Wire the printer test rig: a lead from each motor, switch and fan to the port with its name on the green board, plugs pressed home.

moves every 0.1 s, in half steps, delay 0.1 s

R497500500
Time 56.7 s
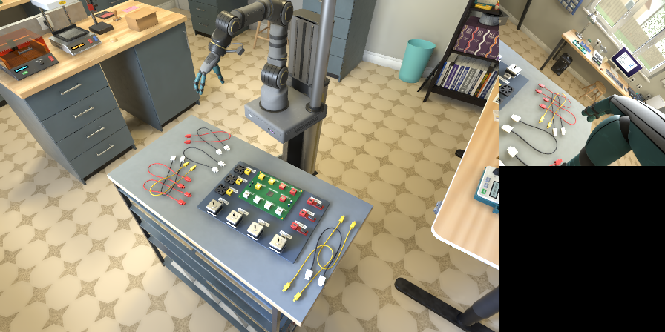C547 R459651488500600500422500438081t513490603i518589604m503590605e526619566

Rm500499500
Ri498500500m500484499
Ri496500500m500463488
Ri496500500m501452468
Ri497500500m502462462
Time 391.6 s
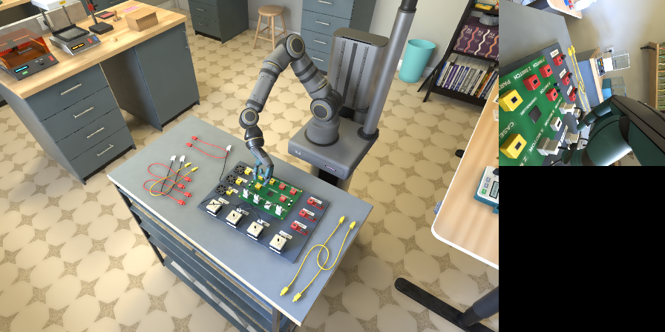C547 R500702420472586458572489431019t513517604i513561605m505537562e533632514

R448472553528524477500
R442486552529524476500
R442498555528526474500
R440502556528526474500
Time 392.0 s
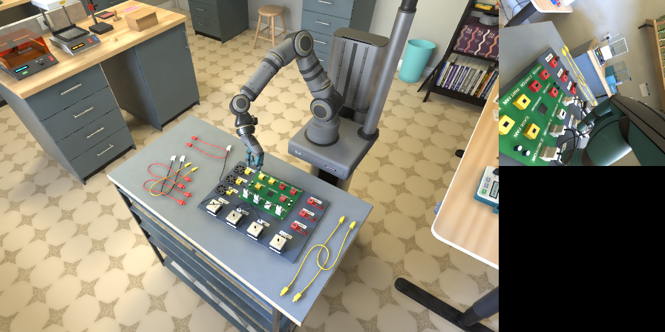C547 R492697430479595475561493421019t513517604i513561605m505537562e538628510

R440506559525528474500
R437508562524530475500
R434508564522532477500
R433508567521534478500
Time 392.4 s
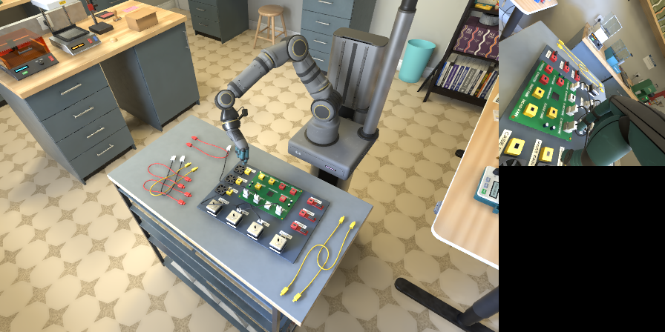C547 R482698441492599493546498411019t513517604i513562605m505537562e533631508

R430508570519536479500
R428510574516538482500
R424510577516540485500
R422510581514540486500
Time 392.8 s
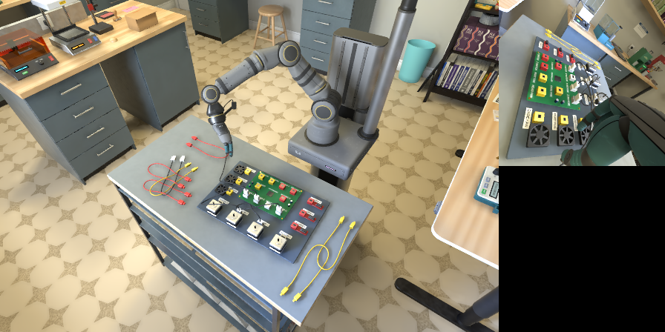C547 R470699454506600505526504403019t513517604i513562605m505537562e527635508

R420510583514540489500
R423510580512540490500
R436508567511534494500
R454506548507524497500
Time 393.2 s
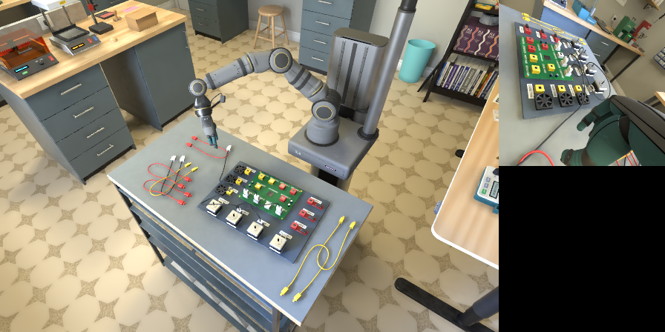C547 R455701470517598511499511401019t513517604i513562605m505537562e519644509

R473502527504514499500
hold
hold
hold
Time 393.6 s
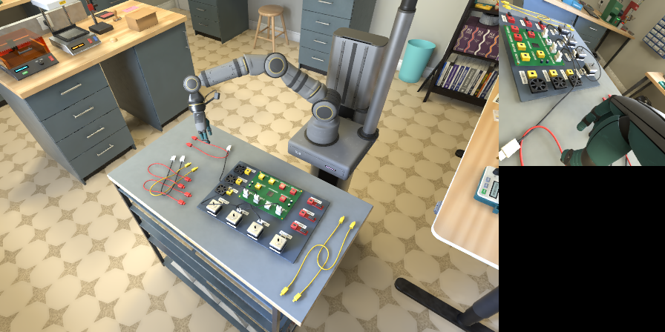C547 R450702475520597512491514401019t513517604i513562605m505537562e517646510

hold
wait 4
R502500496504504499500t500499500i500501500
R502500496510508500500
R505502493520516499500
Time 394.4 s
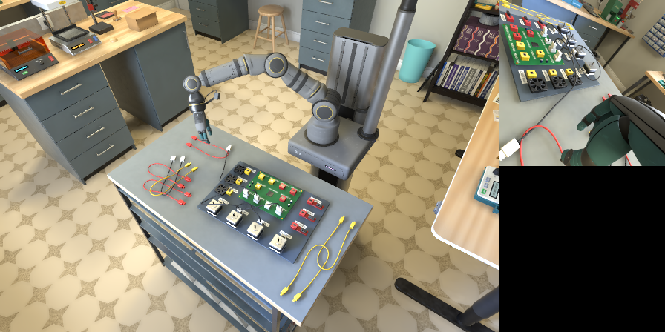C547 R450702475520597513489515402020t513517604i513562605m505537562e517645509

R508502494527522499500
R508504494532528498500
R509504492532530498500
R507504492531532500500
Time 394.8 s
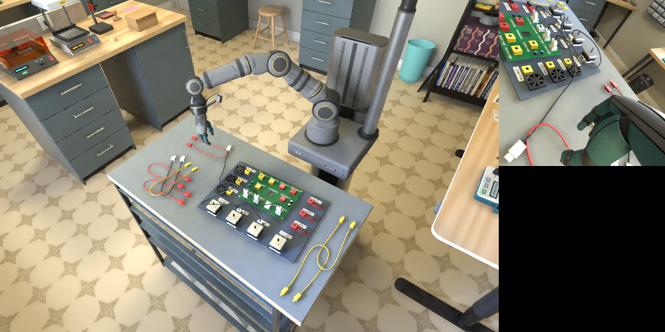C547 R452702474524594525476531408021t513516604i513562605m505537562e519642506

R508504494531532503500
R508504494531532503500
R508504494529532504500
R508504494529532507500
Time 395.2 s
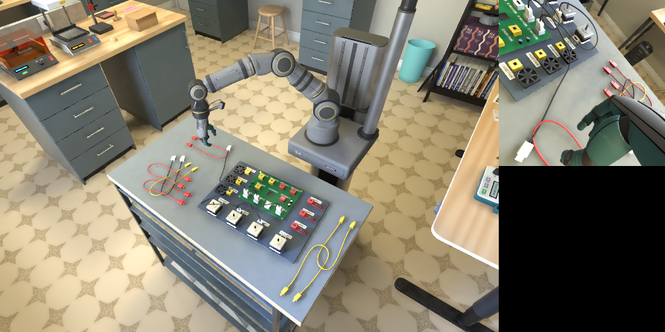C547 R453703474529588537459547422021t513516604i513562605m505537562e522638500

R508504494528534509500
R508504494528534509500
R508504494526534510500
R508504494526532513500
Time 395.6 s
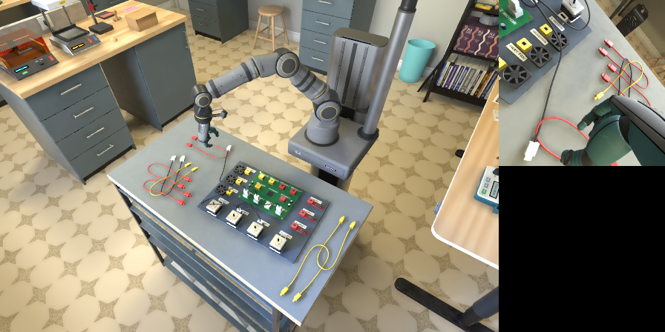C547 R455704473534582546440557444021t513516604i513562605m505537562e525635493

R511504494527532514500
R511504494527532517500
R509504492527532517500
R508504494525530518500
